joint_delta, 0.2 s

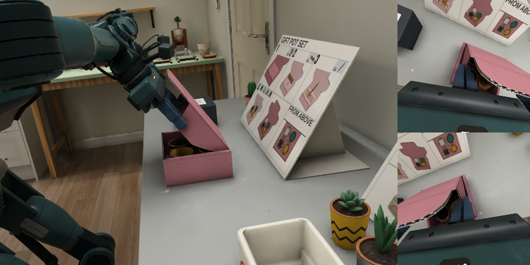R joints 100 42 -99 125 -120 80 95, 467 -127 144, 57 0 -83, -11 -99 -8, 3. L joints 96 21 -94 114 -120 88 101, 470 21 146, 56 0 -83, 10 -99 7, 3. Torso joints 334. Base. Camera 431 -792 363, 10 93 -35, 98 -14 -10

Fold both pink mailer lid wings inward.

R477506454565356511586501 L485493451559384520585501 T502
